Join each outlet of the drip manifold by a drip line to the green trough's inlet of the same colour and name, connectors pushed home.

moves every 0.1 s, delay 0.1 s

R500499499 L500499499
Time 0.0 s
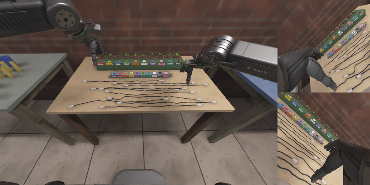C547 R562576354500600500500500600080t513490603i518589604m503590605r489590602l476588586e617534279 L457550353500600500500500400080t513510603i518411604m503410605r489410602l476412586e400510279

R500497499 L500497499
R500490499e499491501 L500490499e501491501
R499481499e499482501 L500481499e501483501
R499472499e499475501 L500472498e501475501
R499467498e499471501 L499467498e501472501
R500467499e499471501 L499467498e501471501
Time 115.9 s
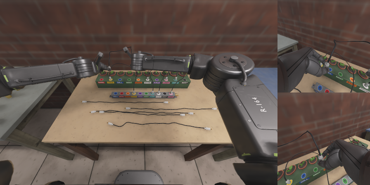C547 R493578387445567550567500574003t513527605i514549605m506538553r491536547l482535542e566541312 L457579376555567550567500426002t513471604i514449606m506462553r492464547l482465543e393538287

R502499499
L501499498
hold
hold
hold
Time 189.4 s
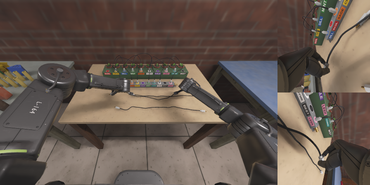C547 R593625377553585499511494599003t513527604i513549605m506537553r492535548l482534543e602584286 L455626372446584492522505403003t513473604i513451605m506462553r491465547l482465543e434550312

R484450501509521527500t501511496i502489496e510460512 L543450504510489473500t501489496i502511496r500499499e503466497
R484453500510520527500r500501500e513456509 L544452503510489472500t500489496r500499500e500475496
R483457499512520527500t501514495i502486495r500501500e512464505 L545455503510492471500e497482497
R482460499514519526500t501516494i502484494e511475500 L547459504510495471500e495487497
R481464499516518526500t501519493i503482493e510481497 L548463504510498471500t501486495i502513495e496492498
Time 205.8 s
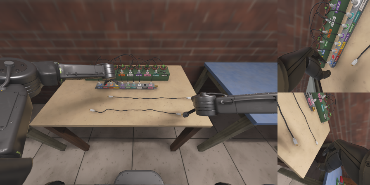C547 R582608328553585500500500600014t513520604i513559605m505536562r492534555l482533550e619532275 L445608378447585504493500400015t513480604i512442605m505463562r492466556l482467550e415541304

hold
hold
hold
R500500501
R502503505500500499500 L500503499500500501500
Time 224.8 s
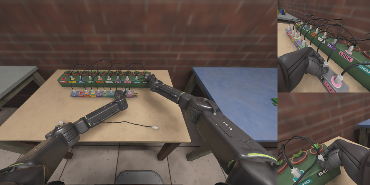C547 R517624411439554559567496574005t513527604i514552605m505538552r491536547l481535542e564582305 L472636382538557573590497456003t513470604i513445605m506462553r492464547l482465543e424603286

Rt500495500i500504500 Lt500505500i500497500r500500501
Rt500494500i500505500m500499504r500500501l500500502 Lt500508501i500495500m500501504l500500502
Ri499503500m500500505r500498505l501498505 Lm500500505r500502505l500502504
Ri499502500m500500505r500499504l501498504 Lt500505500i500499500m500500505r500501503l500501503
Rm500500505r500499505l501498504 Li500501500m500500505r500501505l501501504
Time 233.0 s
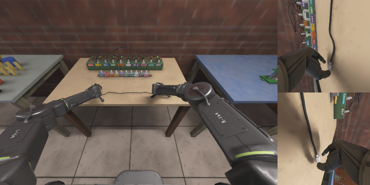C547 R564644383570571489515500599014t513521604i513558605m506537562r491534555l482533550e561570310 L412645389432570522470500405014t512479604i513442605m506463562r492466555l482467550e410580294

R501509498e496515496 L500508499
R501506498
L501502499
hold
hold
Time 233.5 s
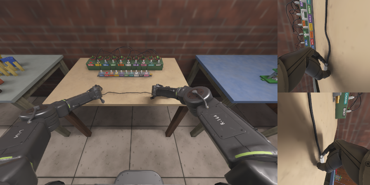C547 R564647383570571489515500599014t513521604i513558605m506537562r491534555l482533550e561573309 L412647389432570521470500405014t512479604i513442605m506463562r492466555l482467550e411582295

hold
Rt500505499i500495499m500500499 L501500499t500496500i500505500
R501501499t501509498i501490498m500500497r500500497l501500498
R501500499t501510498i501490498 Li500506500
R500498498t501508498i501492498m500500497 L500499498t501496500i501506500
R500499498t501508498i502491497m500500497r500500498l501500498 Li501507500
Rt500506499i501494498r500500498 Lt500497500i501508499
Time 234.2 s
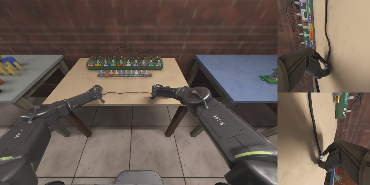C547 R564647383570571489515500599004t513527603i513552604m506537559r491534553l482533548e561573309 L412647390432570521470500405008t512475604i512445606m506463562r492466555l482467550e411582295

Ri501493498m500500497r500500498l500500498 L500500499t500497500i501509499
Rt501507498r500500498l500500498 Lt500496499i501508498
Rm500500498r500500498 Lt502486496i503516494m500500498r500500498l500500498
Rt501508498m500500498r500501498l500501498 Lt503477491i505524489m500500497
Lt503475489i505524487r500500497l501500498
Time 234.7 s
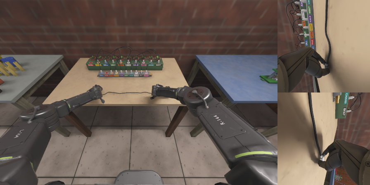C547 R564647383570571489515500599004t513528603i514551604m506537555r492534550l482533545e561573309 L412647390432570521470500405004t513474604i513451606m506463562r492466555l482467550e411582295

Lt503474489i505525488m500500497l501499498
Lt503475489i505524488r500500498
R500496499i501492498m500501499r500501499l500501499 L501496498m500500497r500500498l500500498
R499490499 L502490498r500500498l500500498
R497480499500501501500 L505478499500499499500t502479491i504522490m500500497r500500498e494487502
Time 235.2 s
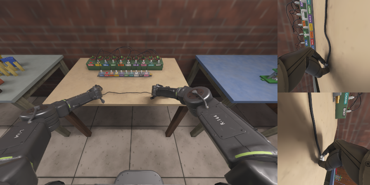C547 R563647383570571489515500599003t513528603i514551604m506537553r492535548l482534543e561573309 L412647389432570521470500405002t513472604i513452605m506463557r492466551l482466546e411582295

R495469499501501502500 L510467500501497497500t501486496i502514495r500500498l500500498
R494459499503503507500 L516458501501492493500t501489496i502512496m500500498r500499498
R492453500505505511500 L521455502502487489500m500500498l500499498
R491450501507508517500t500510497i501491497r500501499 L527453504502482483500t501488496m500499498r500499499l500499499
R490448502509510522500t501513496i502488496e525465500 L532455505503478480500
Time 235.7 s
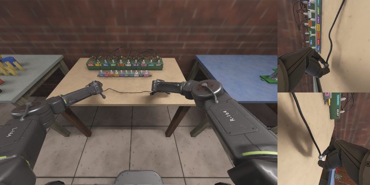C547 R561635384565575490517499598004t513528603i513551604m506538552r492535547l482535543e567564311 L417635390436574518477503403003t513473604i513451606m506463554r492465548l482466543e409576295

R490447502510511525500t501515495i502486495e527465497 L534456506503475477500
R489447502511512527500t502517494i503484494e525463496 L535457506504474476500r499499499l500499500
R489449502512512527500t502519492i503481492e524467493 L535457506504473476500
R488451501512511527500t502521491i504479491e523471492 L535458505504474476500
R488456501513510528500t501514495i499486495 L537458505505476475500
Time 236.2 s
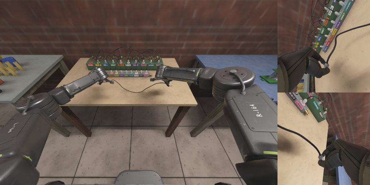C547 R556616385536593494533494594002t513529603i517550605m506538552r492536547l482535543e578550309 L430619392458590504511509401004t513473604i513451606m506462553r491464547l482465543e414572301

R488460501513510528500t503511496i496489495 L540460505506478474500e520484513
R487464502514509528500t505514495i501486494 L544461505509482472500e513478511
R487467502515508527500t503512496i501489496 L549463505511485471500e510480508
R486469501515508527500t501509497i501493498 L552464505514488470500t501486495i502513495e507487505
R486470501516508527500e522506489 L554465505516490469500t501488496i502512496e507495504
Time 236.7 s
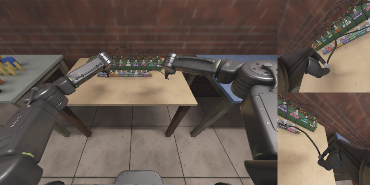C547 R549600387499600509548492587003t515528604i513550604m506538552r492536547l482535543e588543305 L447603395492600505543508410004t513473604i513451606m506462552r491464547l481465543e420565306

R486470501516508527500t499508497 L556466505517491469500
R486471502516508527500t499509497i501491497 L556467505517492469500
R486471502516507527500t499508497i501492497 L556467506517492469500t501485495i502515494
R485472502516507527500 L556468506517492469500t501483494i503517493
R486474501515507525500 L553471505516492471500t502481493i504519492
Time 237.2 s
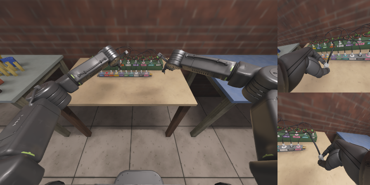C547 R543588388466589532560494580003t514529603i513551605m506538552r492536547l482535543e596545301 L470590399530591529557507418003t513473604i513451606m506462552r491464547l481465543e424565307

R487477501513506522500t499508498 L547474504514493474500t502478491i504521490
R490482500510505517500 L536480502511495480500t502476490i505523489
R493487500507503512500t499509498 L525486501508496485500t502475489i505524488e512504502
R496493499505502507500i501491497 L514491500
R497496499 Lt501482494i503518493
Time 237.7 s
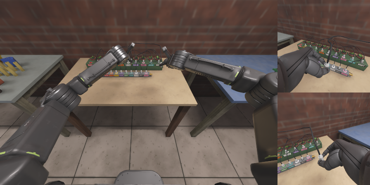C547 R537580390447570548567500574003t514528604i513551604m506538552r492536547l482535543e600549298 L489580401553570547566500425002t514472604i513452606m506462552r491464547l481465543e430569308

L502498499502500498500t500489496i502511496
L500499499i500512496
hold
Lt502488497
hold
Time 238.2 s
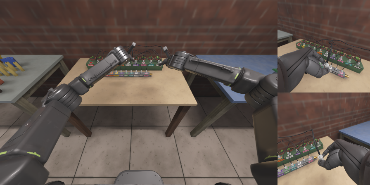C547 R537579390445567550568500574003t514528604i513550604m506538552r492536547l482535543e600549298 L491579402556567549566500425003t513472604i513451606m506462552r491464547l481465543e431569308

hold
Rt499510497 L498499498
R498499499
hold
hold
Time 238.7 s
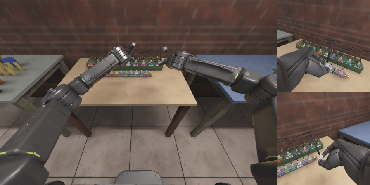C547 R537579390445567550568500574003t513529604i513551604m506538552r492536547l482535543e600549298 L490579402556567549566500425003t514472604i513451606m506462552r491464547l481465543e431569308

hold
hold
Lt499489496
hold
B502504500
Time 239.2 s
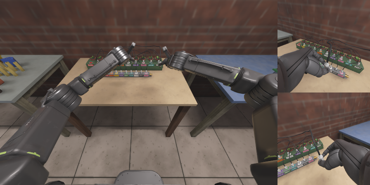C547 R536579390445567550568500574003t513529604i513551604m506538552r492536547l482535543e600549298 L490579402556567549566500425003t514472604i513451606m506462552r491464547l481465543e431569308

B506511500
B511518500
L495501501 B515525501
B519532501
B522538501
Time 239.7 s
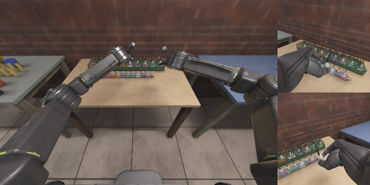C547 R536579390445567550567500574003t513529604i513551604m506538552r492536547l482535543e596550300 L490579402556567549566500425003t513472604i513451606m506462552r491464547l481465543e428569310

R499499498500500500500 B525543501
B528547501
B530551501
B532555501
B534559501
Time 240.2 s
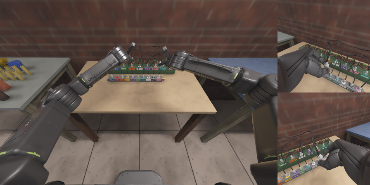C547 R536579390445567550567500574003t513529604i513551604m506538552r492536547l482535543e599550299 L490579402556567549566500425003t513472604i513451606m506462552r491464547l481465543e430569308

B536561501
B536561501
B536561501
B536560501
B535559502
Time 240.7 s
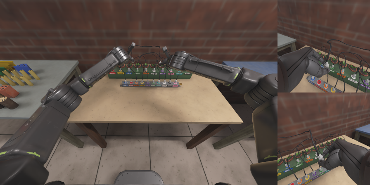C547 R537579390445567550567500574003t513529604i513551604m506538552r492536547l482535543e600550298 L490579402556567549566500425003t513472604i513451606m506462552r491464547l481465543e431569308

B533557502
B531554501
B529550501
B527545501
B524540501
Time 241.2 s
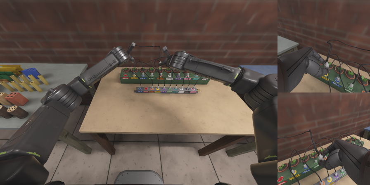C547 R537579390445567550568500574003t513529604i513551604m506538552r492536547l482535543e598549299 L490579402556567549566500425003t513472604i513451606m506462552r491464547l481465543e429569309

B520534500
B516528500
B513522501
B509515501
B504507500
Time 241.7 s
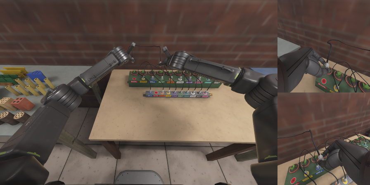C547 R537579390445567550568500574003t513529604i513551604m506538552r492536547l482535543e601549298 L490579401556567549566500425003t513472604i513451606m506462552r491464547l481465543e431569308

hold
hold
hold
hold
hold
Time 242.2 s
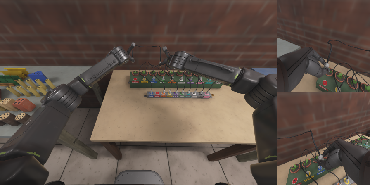C547 R536579390445567550567500574003t513529604i513551604m506538552r492536547l482535543e599550299 L490579402556567549566500425003t513472604i513451606m506462552r491464547l481465543e430569308

Rt500511496i501492498
hold
hold
Ri502489497
hold
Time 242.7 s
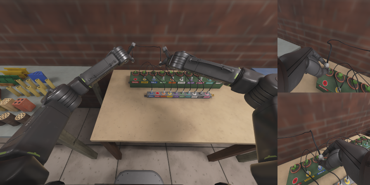C547 R536579390445567550567500574002t513530603i513552605m506538552r492536547l482535543e600550298 L490579402556567549566500425003t513472604i513451606m506462552r491464547l481465543e431569308

hold
hold
R500508496501503500500 L501506501501500500500
R500520494502506500500 L502516504
R501538490504511501500 L503531510503500501500
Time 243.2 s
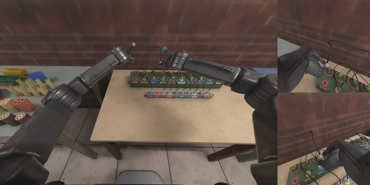C547 R537579390445567551568500573002t513530603i513552605m506538552r492536547l482535543e600550298 L490579402556567549566500425003t513472604i513451606m506462552r491464547l481465543e431569308

R501553486506515501500e493534502 L504543515504500501500
R502564484507518501500e490539502 L505551518505500501500
R502568482508520501500e484543503 L506555518505500501500t500486495i503515494
R501568482508519501500e480550501 L506555515t499483494i503518493
R500567483508518501500e477559496 L504552512504500501500t500481492i503520491
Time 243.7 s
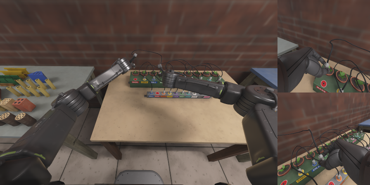C547 R538600386456562565581496559002t513530604i513552605m506538552r492536547l482535543e597562299 L492596408555565552566504425003t513472604i513451606m506462552r491464547l481465543e437576307

R500562487506514501500e478560491 L502548507t501479491i504522490
R500556491504509501500e480556487 L501543503t502477490i504524488
R501547494t500509497e483546486 L500536500t504476489i502525487
R500539496501502500500e486537486 L500528499t504483494i502518492
R500528497e489527489 L499520498500500500500t504489497i501512496
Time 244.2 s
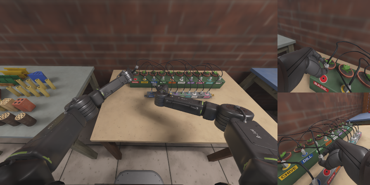C547 R539625382468557576590494543002t513530604i513552605m506538552r492536547l482535543e589586294 L493616412555564554566507425002t510471604i514452606m506462552r491464547l481465543e446582306

R500518498e492519492 L499513498
R500509499 Li502512496
L500503498
hold
hold
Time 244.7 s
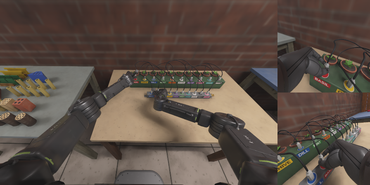C547 R539631382468556576590493542002t513530604i513552605m506538552r492536547l482535543e587591292 L493620412555564554566507425003t513472604i513451606m506462552r491464547l481465543e447583305

L499499499
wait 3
R500500499 L499500498
R500501499e497506497 L500502499
R500503499e496509496 L500503499
R500504498e496510495 L500504499
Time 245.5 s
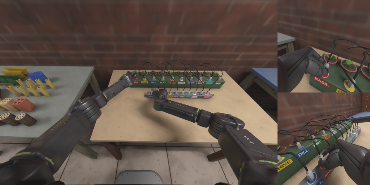C547 R539632382468556576590493543002t513530604i513552605m506538552r492536547l482535543e587591292 L493621412555564554566507425003t513472604i513451606m506462552r491464547l481465543e448583305

R500505499e496510495 L500504498
R500504499e495509495 L499504497
R500503499
hold
hold
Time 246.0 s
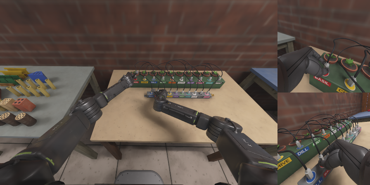C547 R539633382468556576590493542002t513530604i513551605m506538552r492536547l482535543e586595290 L493622412555564554566507425003t513472604i513451606m506462552r491464547l481465543e449584305

hold
Rt500511496i502486495 Lt501485495i503514495
Rt501514495i503484494 Lt501483493i503517493
Rt501519492i503479491 Lt502478491i504522490
R499501499t501520492 L500501498t501483494i502517493
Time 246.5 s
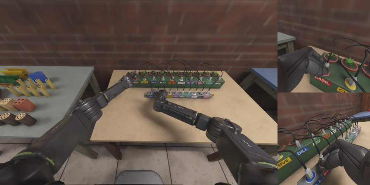C547 R539634382468556576590493542002t513530604i514551605m506538552r492536547l482535543e586596290 L493623412555564554566507425002t514472604i514451606m506462552r491464547l481465543e449584305

R500502500t500512496i499487495e496505498 L500502498t501481492i504520491
R500503500t501515494i498486494e495508496 L501504497t501478490i504523489
R500506500t501518493i499483493e494510495 L501506497t502475488i505525487
R500508499t502521491i503480491e493511495 L501508498t502473487i506528485
R499509499t502524489i504477489e493510495 L500509498t503471485i506531482
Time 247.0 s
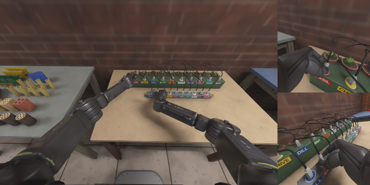C547 R539635382468556576590493543002t513529604i513550605m506538552r492536547l482535543e585597289 L493624412555564554566507425001t514471604i514451606m506462552r491464547l481465543e449585305

R499511499t502526487i505475487e493510494 L500510499
R499511499t503528485i506472484e493510494 L500511499t502472485
R499509499e493510495
Rt501526486e494509495
R499504500i505471485 L500505499
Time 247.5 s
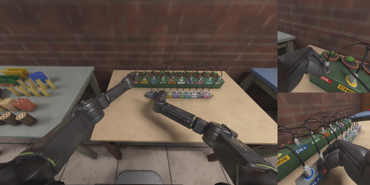C547 R539637383468556577590493542000t515531603i514551605m506538552r492536547l482535543e583601287 L493626413555563555566507425001t515469603i513450606m506462552r491464547l481465543e451585306

R499501500e496507495 L500501499
R499498500 L500498499t500474487i507533482
R500496500 L500495499
R500496499t501525487i506470483
hold
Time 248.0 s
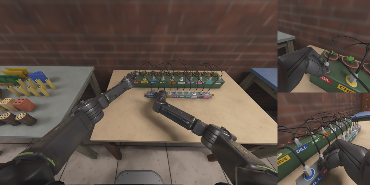C547 R539636382468556576590493543000t514532603i513551605m506538552r492536547l482535543e583603285 L493625412555564554566507425001t515469603i513450606m506462552r491464547l481465543e450585305

hold
Rt501519492i505476489 Lt500479491i505526487
Rt499511496i503484494 Lt498487496i503518493r500499499l500500499
R499498499t500513495i503482493 Lt499488496i503517493
Rt500512496i503485495 Lt499491497i502513496
R499500499t500504499i501495499 Lt500496499i501505499r500501500l500500501
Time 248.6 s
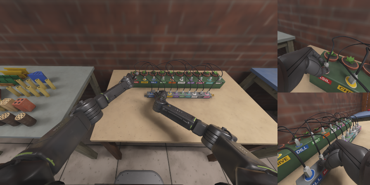C547 R539636382468557576590493542001t513530603i513551605m506538552r492536547l482535543e583603284 L493625411555564554566507425002t513471604i513450606m506462552r491464546l481465542e449585304

Rt501500500i500501500 L499499498t501500500i500499500r500501501
Rt500499500 Lt501501500
Rt500498500i499501500 Lt500502499i500499499
Rt500498500i500501500 Lt500502499i500499499
Rt500493500i500505500m500500501r500499501l500500501 Lt500505500i500494499m500500501r500500501l501500501
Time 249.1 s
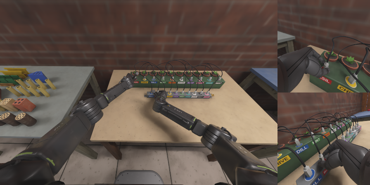C547 R539636382468556576590493542005t513528604i513554606m506538552r492536547l482535543e582603285 L493625412555564554566507425005t514473604i513448606m506462552r491464547l481465543e450585305

Ri500505499m500500502 Lt500507501i500493500m500503503r500500503l501501503
Ri500503500m500498506r500498505l501498504 Lt499505501m500501504r500501503l501502504
Rt500497501i500501500m500498506r500499503l501497504 L500499498i500498500m500500505r500502505
Rm499499506r500499506l500499504 Lm499500505r500501504
Rm499500504l500500503 Li500501500m499500505r500501504l500500501
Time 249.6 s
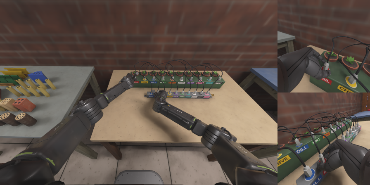C547 R539636382468556576590493542013t513521604i513558605m506536559r492534552l482533547e582603285 L493625412555564554566507425015t513480604i513441606m506463558r491466553l482467547e450585305

Rm500500502r500500504 Lm500501503r500500502l500500501
R500498497m500501502 L498498497m500500502l500500501
R501496494l500500501 L497496496r500500501l500500501
R504491489e506505491 L494492493m500499501l500500501
R507486484499498499500e513505487 L491488490
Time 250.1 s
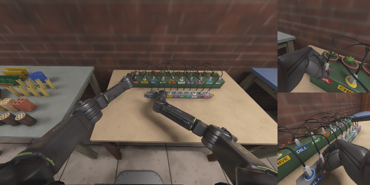C547 R539635381468556576590493542014t513520605i513558605m505537562r492534556l482533549e583603284 L493624411555564554566507425014t513480604i513442606m505464562r491466555l482467549e449585305

R510478480498494498500e523499486 L487482487499502501500l501500501
R512471478496488497500e535488487 L485475485498505502500
R513464479494482495500e544476490 L485466485496509504500
R513460481491476493500 L486458487494513506500l500501501
R513457484489471491500 L487452489493517508500e466464508
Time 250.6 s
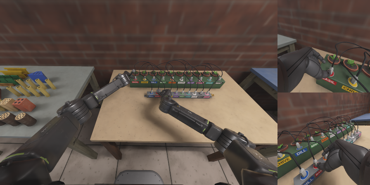C547 R543626374461561569584493554014t513520605i513558605m505537562r492534556l482533550e593601279 L488615407556566550562507422014t513480604i513442606m505463562r491466556l482467550e437584304

R512456485488468490500 L488448490491520510500
R512455486488467490500 L488446490491521510500
R512455486488467490500 L487446489491521510500
R517456486489469491500 L484452484492518509500
R524459486490473493500 L480460478493514507500
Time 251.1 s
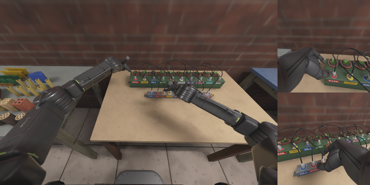C547 R548610367448577538553494585014t513520605i513558605m505537562r492534556l482533550e611583277 L483596402556578527539503408014t513480604i513442606m505463562r491467556l482468550e425570306

R537464486492480495500 L475472469495508505500
R552471486495489497500 L469484460497502502500e457493480
R566477486497497498500 L464494454498497501500e451497473
R575482486499503499500 L461500450499494500500
R581484486499506500500 L460503448499493500500
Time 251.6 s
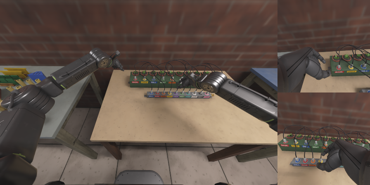C547 R569597361447583520536500593014t513520605i513558605m505537562r492534556l482533550e624565266 L471588387553582519534501406014t513480604i513442606m505463562r491467556l482468550e406563298

R583486486500508501500 L460503448499492499500
R585487486500508501500 L460503448500492499500
R585487486500509500500 L460503448500492499500
R581487487500508500500 L462503451500492499500
R575488488501508500500 L465502454500493499500
